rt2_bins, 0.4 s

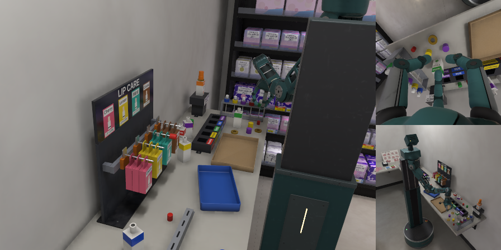R 516 217 166, 7 11 -99, -64 76 4, 36, tips 0 -26 152, 23 13 152, -23 13 152. Base. Camera -1044 157 708, 88 25 -41, 30 -95 5

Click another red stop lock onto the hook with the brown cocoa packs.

0 128 128 128 128 128 128 194 128 128 128 128 128 128 128 128 128 201 128 130
